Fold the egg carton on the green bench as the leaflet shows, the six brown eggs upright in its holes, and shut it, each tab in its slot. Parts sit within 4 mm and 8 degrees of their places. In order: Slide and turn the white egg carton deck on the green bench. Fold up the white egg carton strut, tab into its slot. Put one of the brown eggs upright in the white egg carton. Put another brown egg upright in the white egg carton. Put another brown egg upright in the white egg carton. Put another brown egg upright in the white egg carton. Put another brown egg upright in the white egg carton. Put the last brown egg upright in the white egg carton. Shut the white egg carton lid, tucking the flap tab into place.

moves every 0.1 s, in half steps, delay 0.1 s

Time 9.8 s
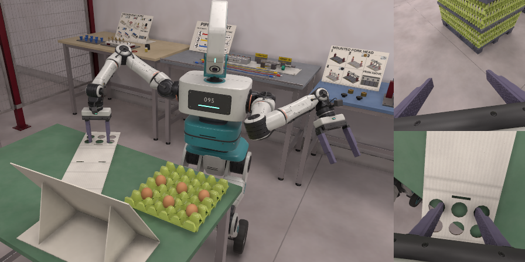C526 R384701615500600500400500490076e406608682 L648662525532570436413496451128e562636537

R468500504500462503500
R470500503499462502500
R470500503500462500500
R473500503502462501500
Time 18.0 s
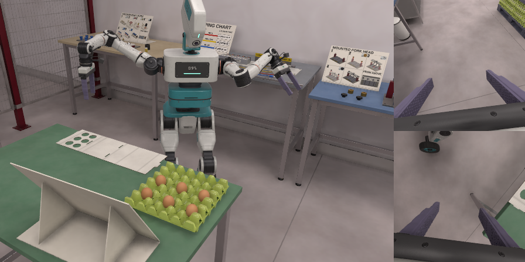C526 R353672695500600500494500400095e367606769 L649662713556570455441496420128e565636689

R499500502 L498500499 B510499460
L498500496 B512499448
B514499439
R499500502 B515499433
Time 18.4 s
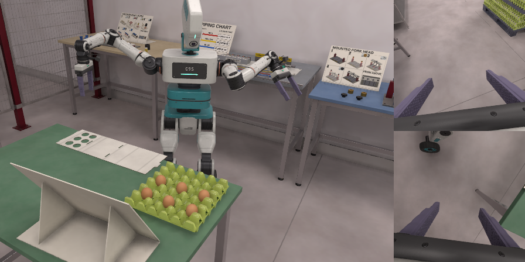C526 R344672710500600500480500402095e368606779 L639662688549570448430496428128e555636677

R499500502 L500500500 B517499429
B517499426
B517499427
B517499430
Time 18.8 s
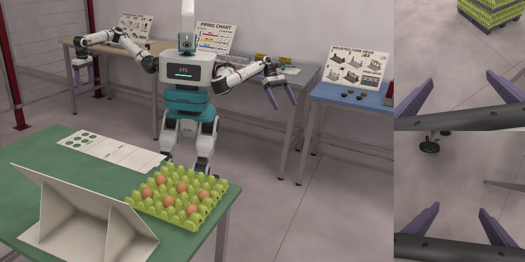C526 R334672737500600500459500409095e373606798 L618662650537570439416496445128e533636658

B516499435
B514499442
B511499452
R500500500 B508500464
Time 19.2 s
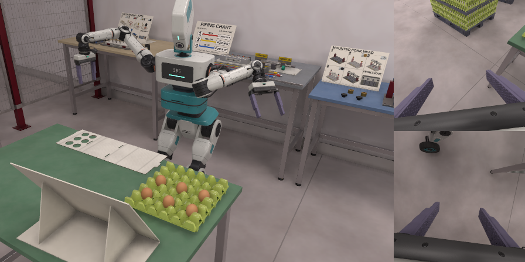C526 R331672761500600499443500418095e381606815 L593662621525570433408496462128e510636645

L502500501 B505500476
R501500498 L503500502 B503500489
R500500497 L503500502
L502500501
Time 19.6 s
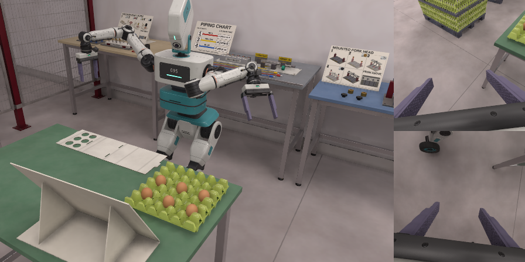C526 R331672768500600500438500422095e385606821 L584662614520570432405496468128e501636641

hold
hold
R500500500500498500500
hold
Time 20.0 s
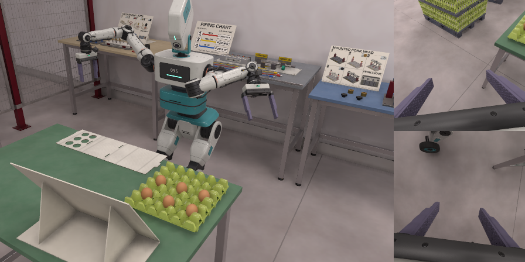C526 R331672768500600500438500422095e385606820 L584662614520570431405496468128e501636641

hold
R503504468491498499496 L484504506512490484500e438532532
R508508441484498498500 L471506509522480469500
R504508456488498499500 L477500505516486474500e442578542
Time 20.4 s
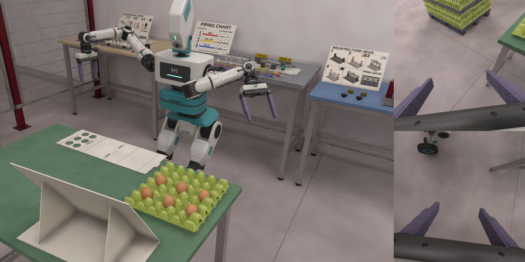C526 R332672763500600495439496421095e384606820 L582662615529572437407505463128e496638643

L493500503e501566506
R502496497 Le532558486
Le539556484
R502506470490500500494 L488502503509492487500e508574516
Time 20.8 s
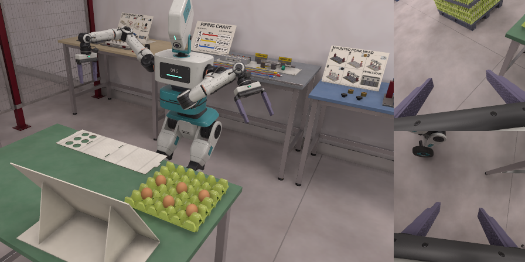C526 R332673759501600492440494420091e383608820 L580662615538572442410515460128e492654647

R509510418476498500500 L467504511526478464500e464606568
R515514383468494497493 L450504515535470448500e475638593
R517514370465494497500 L441502517535468441500e506638591
R522508366461496496493 L444504516533468440500e523612578
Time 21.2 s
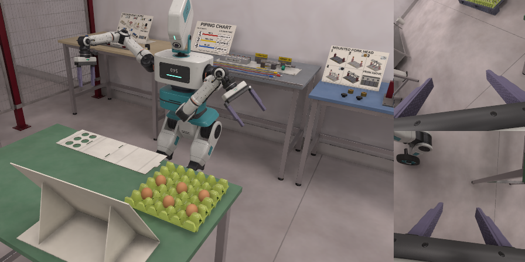C526 R334675741502597474441481421078e379612819 L572663618566566465427547451128e489676659

R524502367459498495500 L444500516529468442500e523580564
R526494368459500492492 L444496516525472441500
R530488369457502491500 L445498515522476445500
R533482371454504489492 L441498514522476442500
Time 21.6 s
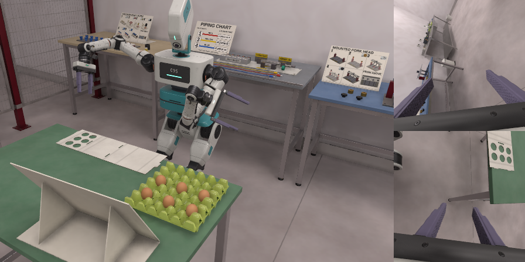C526 R340675712507585447441461430063e371621814 L559663621594533494468582453128e494696674

R533476371453504486500 L433496514523474438500
R531472377454506485492 L429496513522476435500
R529468388456508483500 L430496511520480438500
R527466401458510480493 L431498510519482440500
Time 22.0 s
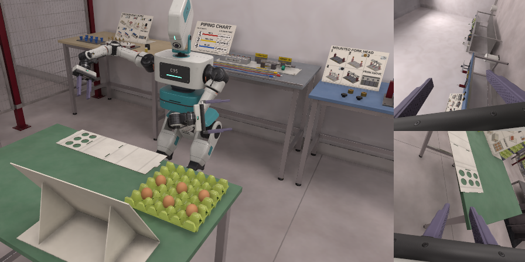C526 R347670685512562422433447448047e364630809 L544662624598485512518592466128e500703680

R524466411461512479500 L425500508517482438500
R521462412459514475488 L418502508519484435500
R520454406453518466500 L411504507520484431500
R515452410452522463492 L412506506519486432500e531516508
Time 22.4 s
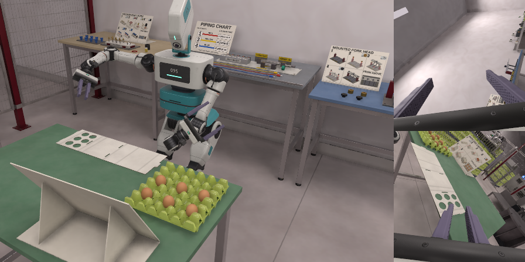C526 R352662664513533406420448471028e360637802 L526662626578439517563576483128e506707682

R509458425458522462500 L417508502517488438500
R503464438462524460496 L417510502519490440500
R494472444464528454500 L407516500519490435500
R489478453465528450500e500590448 L400520499520490431500
